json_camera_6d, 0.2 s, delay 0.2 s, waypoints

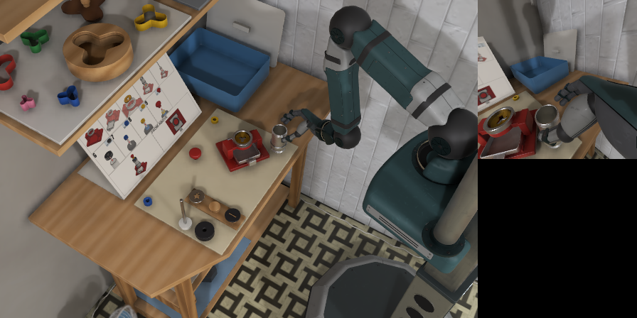R 146 -93 1711, -76 35 55, 6 -80 59, 64, tips 15 7 125, 21 86 126, 4 87 125. Base. Camera 1426, -1 -59 -81
{"arm": {"position": [0.146, -0.093, 1.711], "rotation": [-0.647, -0.482, -0.591, 0.060, -0.805, 0.590], "gripper": 0.064, "thumb": [0.015, 0.007, 0.125], "index": [0.021, 0.086, 0.126], "middle": [0.004, 0.087, 0.125]}, "base": [0.000, 0.000, 0.000]}

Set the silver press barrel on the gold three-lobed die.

{"arm": {"position": [0.132, -0.086, 1.721], "rotation": [-0.646, -0.472, -0.600, 0.041, -0.807, 0.590], "gripper": 0.064, "thumb": [0.015, 0.007, 0.125], "index": [0.021, 0.087, 0.126], "middle": [0.004, 0.087, 0.125]}, "base": [0.000, 0.000, 0.000]}
